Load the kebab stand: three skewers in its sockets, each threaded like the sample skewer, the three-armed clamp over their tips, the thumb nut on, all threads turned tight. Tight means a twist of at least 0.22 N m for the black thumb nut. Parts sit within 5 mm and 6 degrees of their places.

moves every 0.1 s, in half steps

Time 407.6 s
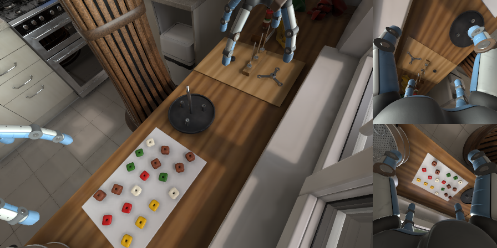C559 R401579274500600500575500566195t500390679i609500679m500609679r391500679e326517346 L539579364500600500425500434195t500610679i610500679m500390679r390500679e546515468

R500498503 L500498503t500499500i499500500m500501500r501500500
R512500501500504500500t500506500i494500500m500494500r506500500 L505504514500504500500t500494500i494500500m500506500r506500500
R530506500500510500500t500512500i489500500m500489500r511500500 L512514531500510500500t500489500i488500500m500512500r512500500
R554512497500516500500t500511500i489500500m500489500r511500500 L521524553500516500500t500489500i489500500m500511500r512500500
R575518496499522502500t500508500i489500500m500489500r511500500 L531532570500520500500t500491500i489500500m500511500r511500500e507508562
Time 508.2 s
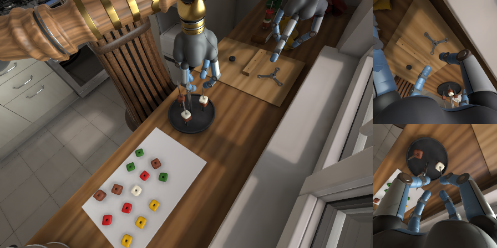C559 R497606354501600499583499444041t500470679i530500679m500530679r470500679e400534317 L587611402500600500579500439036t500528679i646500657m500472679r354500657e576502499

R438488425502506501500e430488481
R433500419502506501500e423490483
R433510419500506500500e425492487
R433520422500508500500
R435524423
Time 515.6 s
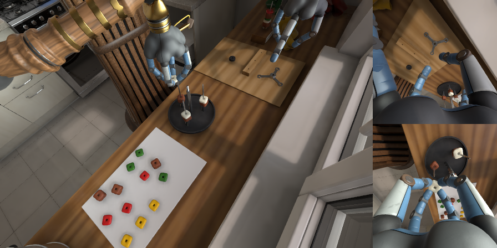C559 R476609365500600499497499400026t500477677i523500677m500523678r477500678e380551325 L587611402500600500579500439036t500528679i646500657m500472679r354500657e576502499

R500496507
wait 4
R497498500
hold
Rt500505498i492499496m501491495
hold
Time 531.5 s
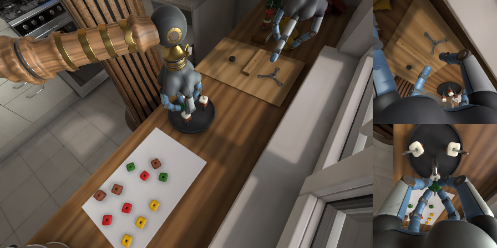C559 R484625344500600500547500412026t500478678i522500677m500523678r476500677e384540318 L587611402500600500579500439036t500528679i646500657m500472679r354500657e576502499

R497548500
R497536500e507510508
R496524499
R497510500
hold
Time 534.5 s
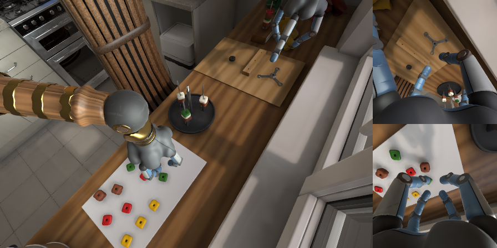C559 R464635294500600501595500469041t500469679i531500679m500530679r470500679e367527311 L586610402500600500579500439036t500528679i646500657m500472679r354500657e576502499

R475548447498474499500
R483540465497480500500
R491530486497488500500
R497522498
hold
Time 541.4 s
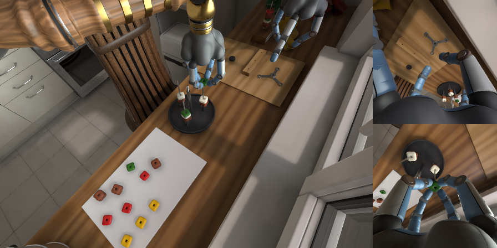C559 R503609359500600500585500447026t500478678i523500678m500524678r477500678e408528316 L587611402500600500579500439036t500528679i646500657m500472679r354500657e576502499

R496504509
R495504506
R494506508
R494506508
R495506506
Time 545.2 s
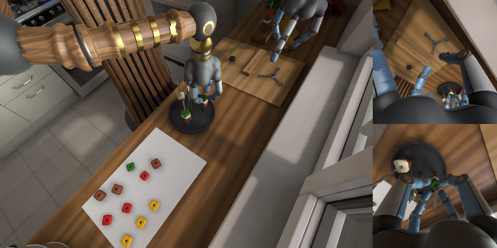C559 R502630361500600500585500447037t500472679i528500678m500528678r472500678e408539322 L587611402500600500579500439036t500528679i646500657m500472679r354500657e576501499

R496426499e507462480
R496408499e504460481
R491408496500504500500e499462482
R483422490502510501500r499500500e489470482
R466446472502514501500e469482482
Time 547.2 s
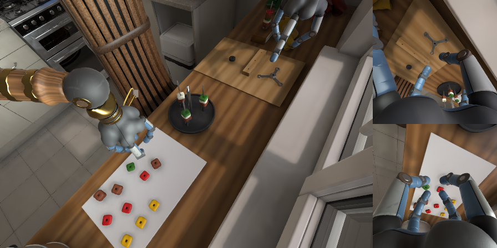C559 R441632309500600500546500411041t500470679i530500678m500530678r469500678e342533319 L586610402500600500579500439036t500528679i646500657m500472679r354500657e576502499

R432542448498516499500e460510520
R440540454500514500500e470510518
R454536464500512500500e483510513
R468532476499510502500e493512510
R485526489
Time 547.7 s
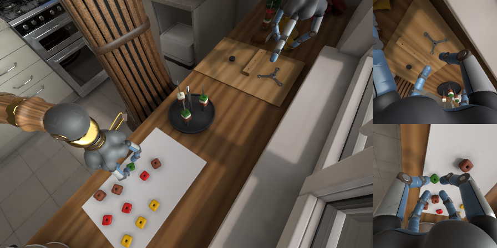C559 R428642298500600501536501407041t500470679i530500678m500530678r469500678e333536324 L586610402500600500579500439036t500528679i646500657m500472679r354500657e576502499

R496518499
R499508502498500499500
hold
hold
hold
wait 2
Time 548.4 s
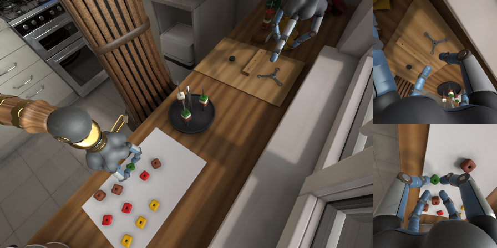C559 R428644298500600500536500407041t500470679i530500678m500530678r469500678e333537325 L586610402500600500579500439036t500528679i646500657m500472679r354500657e576502499

R502498501
hold
hold
hold
R498512503500496500500
R499528504500492500500
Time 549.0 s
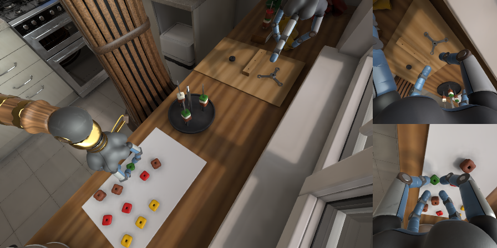C559 R428645298500600500537500407041t500470679i530500678m500530678r469500678e334538325 L586610402500600500579500439036t500528679i646500657m500472679r354500657e576502499

R500534503500492500500
R499534502500492500500
R499526502
R499518502
hold
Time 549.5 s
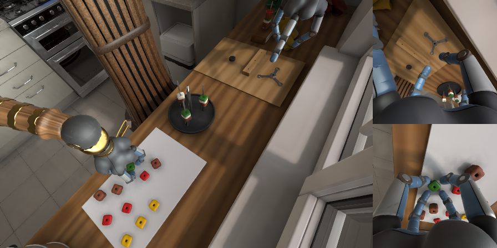C559 R428654298500600500542500409041t500470678i530500678m500530678r469500678e336542326 L586610402500600500579500439036t500528679i646500657m500472679r354500657e576502499

Ri501500501m500501501
hold
R499502502t500499501r500500501
Rt500502501i498500501m500498501r501500501
Rt500504500i496500500m500496500r504500500
Rt500505500i495500500m500495500r505500500
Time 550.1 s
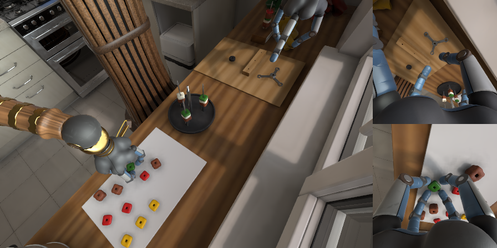C559 R428654298500600500542500409035t500473679i528500679m500527679r472500679e336542326 L586610402500600500579500439036t500528679i646500657m500472679r354500657e576502499

Rt500505500i494500500m500495500r505500500
Rt500504500m500496500r505500500
Rt500502499i496500499m500496499r504500499
Rt500505497i493500496m500492496r507500496
Rt500507496i490500494m500490494r510500494
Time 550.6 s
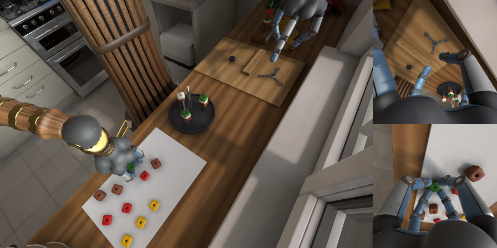C559 R428654298500600500542500409027t500477678i523500678m500523678r476500678e336542326 L586610402500600500579500439036t500528679i646500657m500472679r354500657e576502499

R498498503i491500495r509500495
R498480503500502500500e501488491
R502460507500504500500m501491496r509501496e498480489
R515454523500506500500
R528456543500510500500
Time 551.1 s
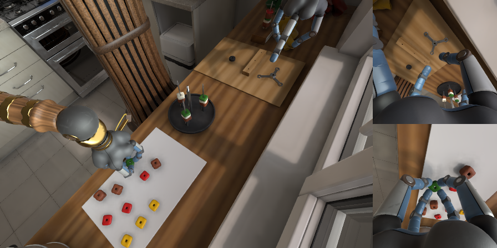C559 R431646302500600500538500407026t500477678i522500678m500523678r476500678e335539325 L586610402500600500579500439036t500528679i646500657m500472679r354500657e576502499

R541458560500512500500
R551458569500514500500e529510494
R554456575500514500500e536510492
R553456576500514500500e540514492
R552456575500514500500
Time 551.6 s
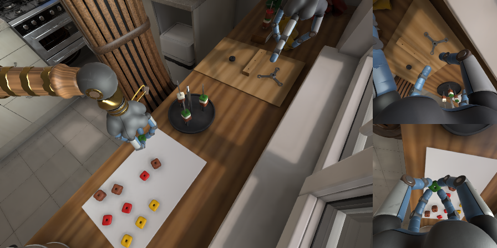C559 R445634321500600499525499403026t500477678i522500678m500523678r476500678e341541324 L586611402500600500579500439036t500528679i646500657m500472679r354500657e576502499

R552456575502514501500
R552456575502514501500
R552458575500514500500e560518496
R553458576500514500500e562516496
R553456576500514500500e568518498
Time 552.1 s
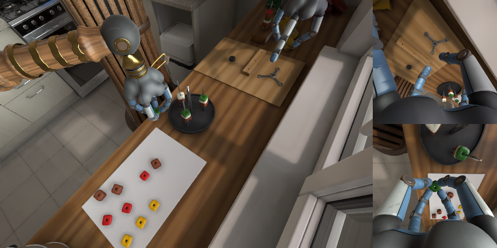C559 R459622342500600500511500401026t500477678i522500678m500523678r476500678e355547324 L586610402500600500579500439036t500528679i646500657m500472679r354500657e576502499

R552456575500514500500e570522502
R550456574500512500500e574520504
R545460570501512498500e571518508
R541466560500512500500e567514507
R532474548500508500500e556508504
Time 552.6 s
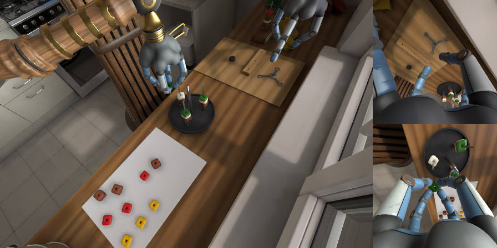C559 R473611361500600500499500400026t500477678i522500678m500523678r476500678e374552325 L587611402500600500579500439036t500528679i646500657m500472679r354500657e576502499

R523480537501506498500e542490493
R513486522e531478485
R506490512500502500500e521478485
Re511486491
hold
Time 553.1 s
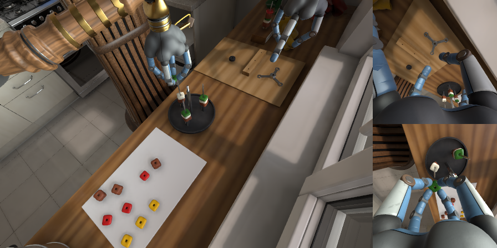C559 R476609365500600499497499400026t500477678i522500678m500523678r476500678e381548323 L587611402500600500579500439036t500528679i646500657m500472679r354500657e576501499

R497500500501500498500
hold
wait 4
Ri492499496m499491496r509500496
R494500501
hold
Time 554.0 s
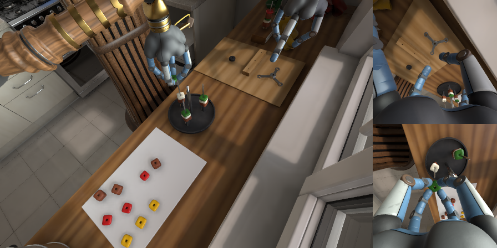C559 R476609365500600500497500400026t500477678i522500678m499523678r476500678e381548323 L587611402500600500579500439036t500528679i646500657m500472679r354500657e576502499

hold
hold
R499500502
R502500504
R504502508
R504504508
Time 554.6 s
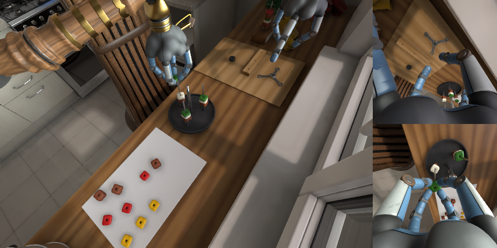C559 R477609366500600500497500400026t500477678i522500678m499523678r476499678e382549323 L587611402500600500579500439036t500528679i646500657m500472679r354500657e576502499

R504504508
R502504507
R504506505
R504506505
R501508506
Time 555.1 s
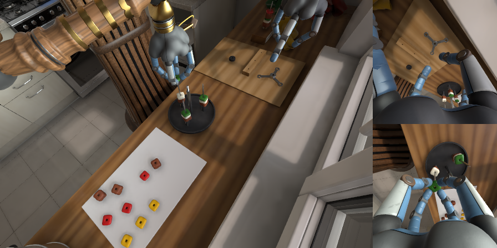C559 R478611368500600500497500400026t500477678i522500678m499523678r476499678e384550324 L587611402500600500579500439036t500528679i646500657m500472679r354500657e576502499

R498510503m501491495r510501495
R496510499
R496510499
R497508500
hold
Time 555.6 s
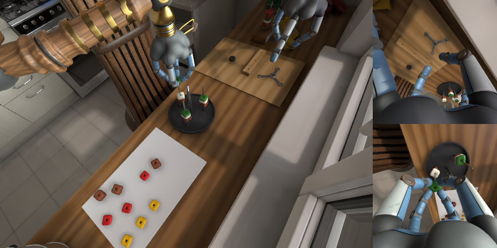C559 R478614368500600500497500400026t500477678i522500678m500523677r476500678e383551325 L587610402500600500579500439036t500528679i646500657m500472679r354500657e576502499

hold
R499516502e503500500
R499536502
R497552500
R497560500
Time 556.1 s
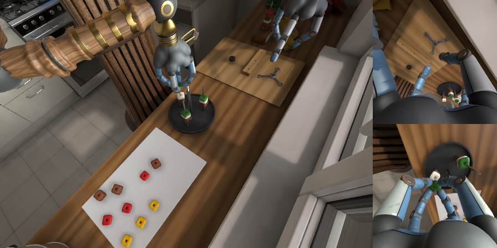C559 R479623368500600500497500400026t500477678i522500678m500523677r476500678e383553326 L587611402500600500579500439036t500528679i646500657m500472679r354500657e576502499

R498558499e499514512
R497548500e501510508
R497536500e500508507
R497524500
hold
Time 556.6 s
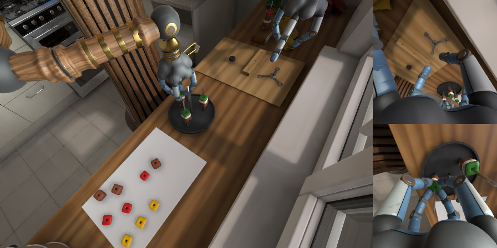C559 R479634368500600500497500400026t500477678i522500678m500523677r476500678e382556329 L587611402500600500579500439036t500528679i646500657m500472679r354500657e576501499

R497502500
Rm500492497
hold
Rt500505497i494499497m500494497r507500496
Rt500502499i498500499m500498499r502500499
R497500500t500499500i501500500m500500499r499500500
Rt500499500i501500500m500501500r499500500
R497498500t500498500i502500500m500502500r498500500
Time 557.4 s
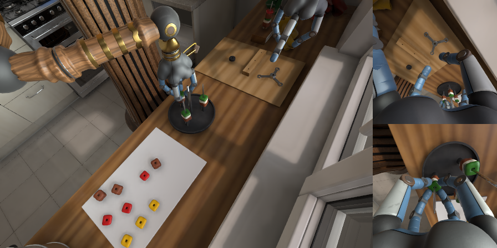C559 R479634368500600500497500400030t500475678i524500678m500525678r475500678e382557329 L587611402500600500579500439036t500528679i646500657m500472679r354500657e576502499

Rt500498500i502500500m500502500r498500500
R497494500t500496500i504500500m500504500r496500500
R497474500i504500500r497500500
R497448500t500497501i504500501m500503501r497500501
R497424500t500498501i503500501m500502501e511476481
R497410500m500502501e515470476
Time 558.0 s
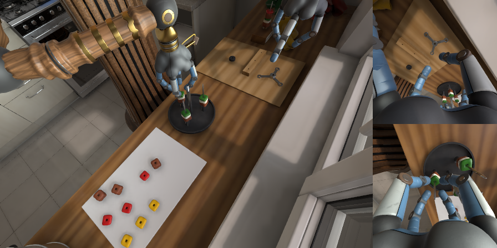C559 R479624368501600500497500400039t500470679i529500679m500529679r471500678e382554327 L587611402500600500579500439036t500528679i646500657m500472679r354500657e576502499

R496414495500496500500t500499500r499500500e514468478
R494428488502492501500i501500500e508468479
R486454472500490503500
R479482455499488502500
R471504432500484500500
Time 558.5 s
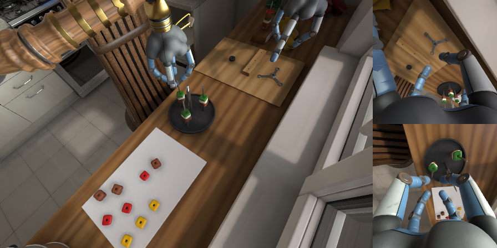C559 R476608362500600499504499400041t500470679i530500679m500530679r470500678e381546321 L587611402500600500579500439036t500528679i646500657m500472679r354500657e576502499

R464518414502482501500e444474481
R463530408500484500500e445474484
R463536408500484500500e448478489
R463542411500484500500e453482493
R464548414500486500500e458488496
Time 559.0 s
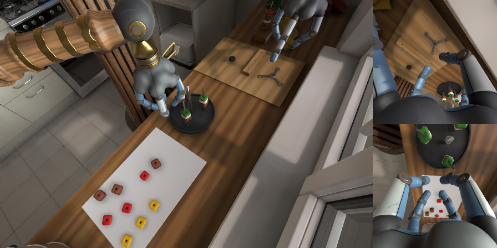C559 R467617337500600500521500402041t500470679i531500679m500530679r470500678e365540317 L586610402500600500579500439036t500528679i646500657m500472679r354500657e576502499

R465550415498488499500e466492500
R465552415498486499500e473492500
R465552415498484499500e478492499
R464552417498484499500e483494500
R468548422500486500500
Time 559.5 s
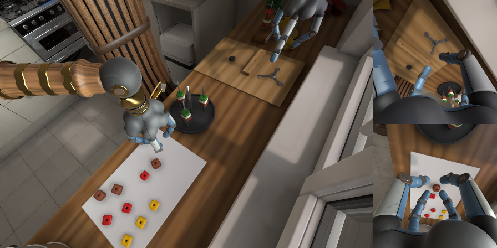C559 R459632313500600500535500406041t500470679i531500679m500530679r470500678e357537317 L586610402500600500579500439036t500528679i646500657m500472679r354500657e576502499

R470544429500488500500
R477540446498488499500
R484536464498490499500
R490528483
R497518498
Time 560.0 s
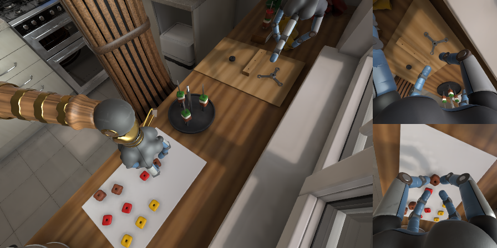C559 R453643300500600501543501410041t500470679i531500679m500530679r470500678e356539318 L586610402500600500579500439036t500528679i646500657m500472679r354500657e576502499

R499508502e508500499
R499502502
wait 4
R499498502
hold
hold
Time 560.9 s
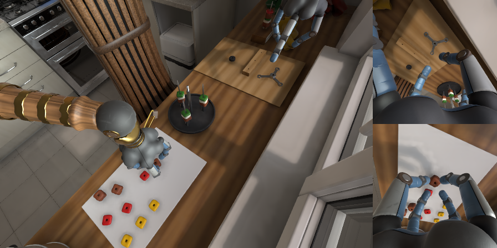C559 R454644300500600500543500410041t500470679i531500679m500530679r470500678e356539318 L586610402500600500579500439036t500528679i646500657m500472679r354500657e576502499

R499514502500496500500
R499532502498494499500
R499534502
R499524502
R499512502500500500500
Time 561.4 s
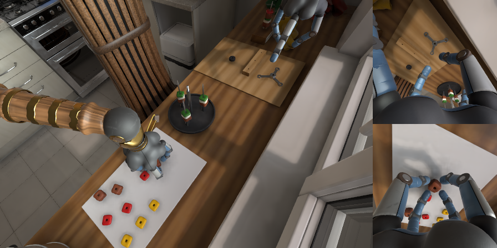C559 R454651300500600500545500411041t500470679i531500679m500530679r470500678e358542320 L586610402500600500579500439036t500528679i646500657m500472679r354500657e576502499

hold
hold
Rt500503500i497500500m500497500r502500500
Rt500505500i495500500m500495500r504500500
Rt500505500i495500500m500495500
Rt500505500i495500500m500495500r504500500
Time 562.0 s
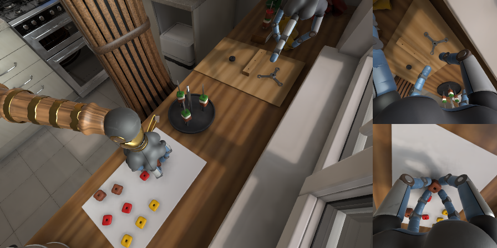C559 R454651300500600500546500411031t500475679i526500679m500526679r473500679e358542320 L586610402500600500579500439036t500528679i646500657m500472679r354500657e576502499

Ri496500500r504500500
Rt500501499i498500499m500497499r502500499
Rt500504498i495500497m500493496r505500497
Rt500507496i491500495m500489494r509500495
R499496502i491500495
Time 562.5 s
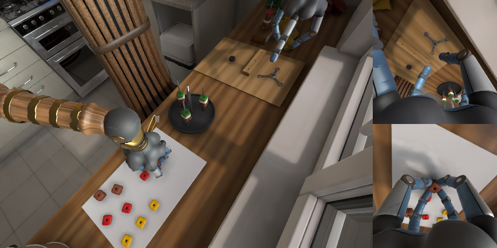C559 R454651300500600500546500411026t500477678i523500678m500523678r476500678e358542320 L586610402500600500579500439036t500528679i646500657m500472679r354500657e576502499

R499474502r509500496
R501450506t500505497i494500497m500492496r507500497e498476486
R513434522t500504498i496500498m500494497r505500498e503470482
R528426540i495500498r506500498e515476483
R540428557t500505498i493500497m500492496r507500497e526482484
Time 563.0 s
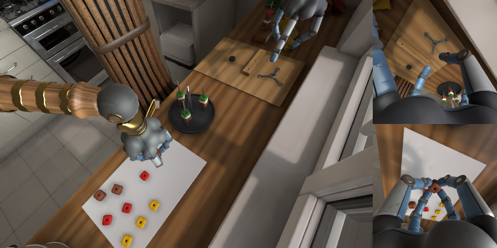C559 R458636306500600499545499411026t500477678i523500678m500523678r476500678e357537317 L586610402500600500579500439036t500528679i646500657m500472679r354500657e576502499

R548434567t500506497m500491495r508500496e539486487
R552438571502498501500i492500496m499490495r509500496e548490488
R552440571m499491496r508500496e553490489
R551440572e554490490
R551438569e559490491
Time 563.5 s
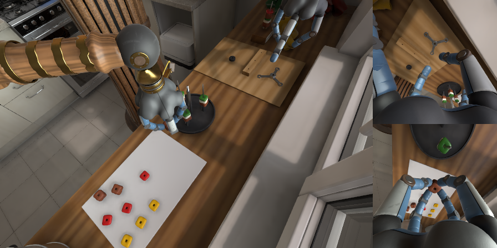C559 R473619325500600500546500411026t500477678i522500677m500522678r476500677e368533314 L587610402500600500579500439036t500528679i646500657m500472679r354500657e576501499

R547444564500498500500e558490493
R542450558e555490496
R532458548e547492497
R523468537e537494497
R513480522
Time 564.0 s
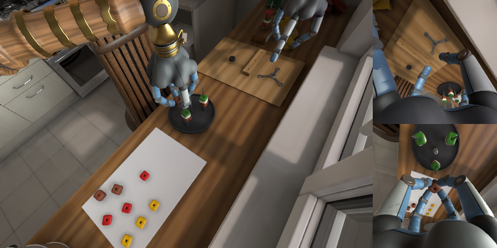C559 R482607339500600499547500412026t500477678i522500677m500522678r476500677e381531312 L587611402500600500579500439036t500528679i646500657m500472679r354500657e576502499

R508488513
R501494506
hold
hold
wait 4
R498500503
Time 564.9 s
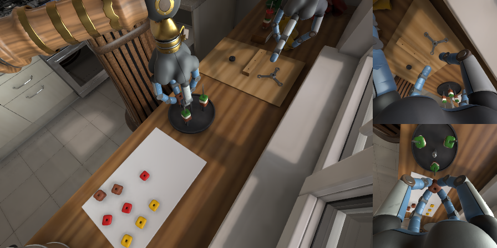C559 R483606340500600500547500412026t500477678i522500677m500522678r476500677e382530312 L587611402500600500579500439036t500528679i646500657m500472679r354500657e576502499

R500502507
R500502510
R500502510
R500504510
R501506508
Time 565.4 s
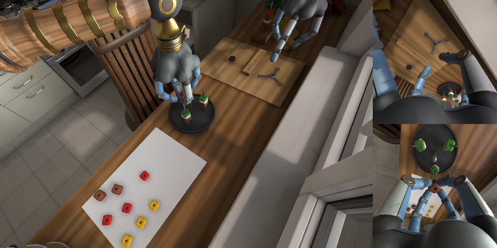C559 R484608342500600500547500412026t500477678i522500677m500522678r476500677e384532313 L587611402500600500579500439036t500528679i646500657m500472679r354500657e576502499

R501506508
R500506507
R498506506t500507497i493501497m498491496r508499496
R496508505
R498510503
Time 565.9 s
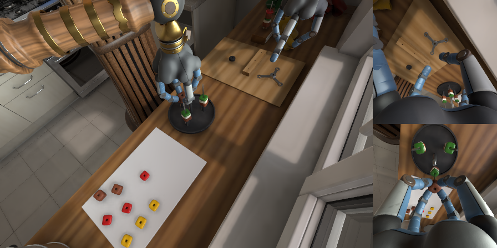C559 R484610344500600500547500412026t500477678i522500678m500523678r476499678e385533314 L587611402500600500579500439036t500528679i646500657m500472679r354500657e576502499

R497510500
R497510500
R497506500
hold
hold
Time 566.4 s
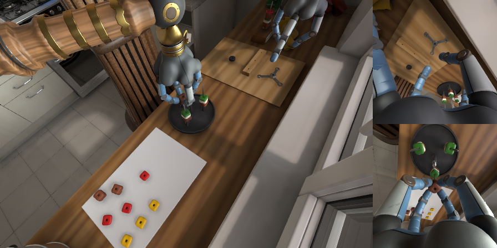C559 R485612344500600500547500412026t500477678i522500678m499523678r476499678e385534314 L587611402500600500579500439036t500528679i646500657m500472679r354500657e576502499

R497522500
R497548500e503516510
R497562500e503520512
R497562500e504526515
R496552502e503524512
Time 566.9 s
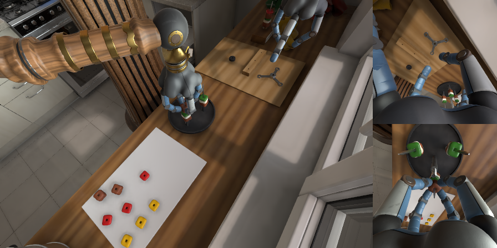C559 R485626344499600500547500412026t500477678i522500678m499523678r476499678e385539317 L587611402500600500579500439036t500528679i646500657m500472679r354500657e576502499

R497534500
R497514500
R497502500
Ri493499497m499490495r509500496
hold
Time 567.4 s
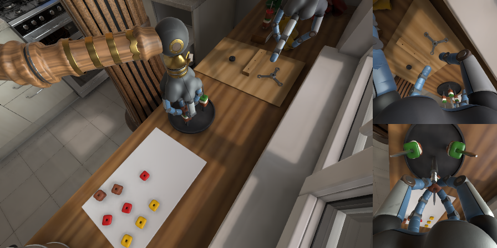C559 R485630344500600500547500412026t500477678i523500678m499523678r476500678e385541318 L587610402500600500579500439036t500528679i646500657m500472679r354500657e576502499

Rt500505498i495499498m500493497r507500497
R497500500t500502499i498500499m500498499r502500499
Rt500499500i500501500m500501500r499500500
Ri501501500m499501500r499500500
R497498500t500498500i502500500m500502500r498500500
Rt500498500i503500500m500502500r498500500
